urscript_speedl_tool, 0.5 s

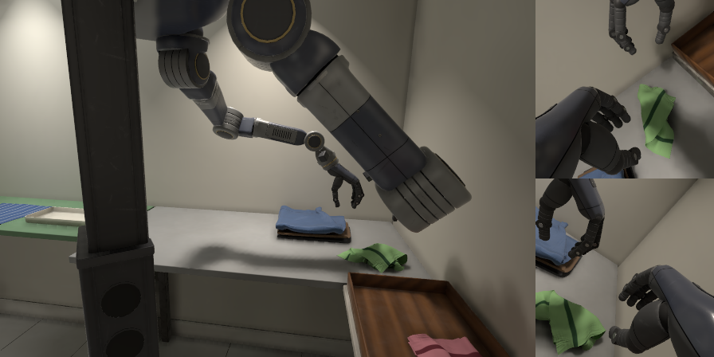R 379 269 843, 10 94 33, 27 -35 90, 38, tips 14 20 125, 21 73 125, 4 74 125, -13 74 122, -28 76 109. L 268 285 963, 1 100 0, -99 1 13, 38, tips 15 -21 125, 21 -73 125, 4 -73 125, -13 -74 122, -28 -76 109. Base. Camera 1259, 0 21 98, 100 -2 0

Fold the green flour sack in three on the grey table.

speedl(in_tool([-0.003, 0.013, 0.004, -0.05, 0.00, -0.03]), a=5) # right
rq_move(151) # right
set_thumb([0.000, 0.000, 0.000]) # right
set_index([0.000, 0.000, 0.000]) # right
set_middle([0.000, 0.000, 0.000]) # right
set_ring([0.000, 0.000, 0.000]) # right
set_little([0.000, 0.000, 0.000]) # right
speedl(in_tool([-0.007, -0.001, 0.001, -0.02, 0.00, 0.01]), a=5) # left
rq_move(149) # left
set_thumb([0.000, 0.003, 0.000]) # left
set_index([0.000, 0.000, 0.000]) # left
set_middle([0.000, 0.000, 0.000]) # left
set_ring([0.000, 0.000, 0.000]) # left
set_little([0.000, 0.000, 0.000]) # left
set_base([0.000, 0.000, 0.000])
